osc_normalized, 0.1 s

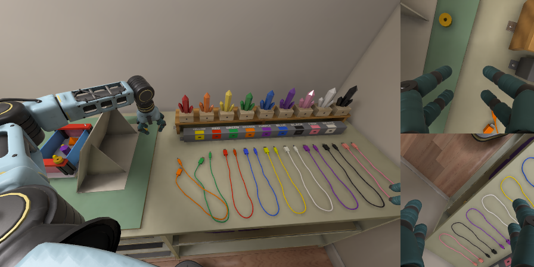R 431 -339 274, 0 0 -100, 24 97 0, 112, tips 19 -66 131, 19 66 131, -19 66 131, -19 -66 131. L 485 450 131, 17 18 -97, 72 -70 0, 38, tips 19 27 131, 19 -27 131, -19 -27 131, -19 27 131. Base. Head 27 45. Camera 126 37 603, 63 32 -71, 45 -89 0

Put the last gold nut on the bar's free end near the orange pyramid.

[0.000, 0.000, 0.000, 0.000, 0.000, 0.000, -1.00, 0.000, 0.000, 0.000, 0.000, 0.000, 0.000, 0.000, 0.000, 0.000, 0.000, 0.000, 0.000, 0.046, 0.104, -0.061, -0.058, 0.030, 0.176, 0.32, 0.000, 0.000, 0.000, 0.000, 0.000, 0.000, 0.000, 0.000, 0.000, 0.000, 0.000, 0.000, 0.000, 0.000, 0.000, 0.000, 0.000]
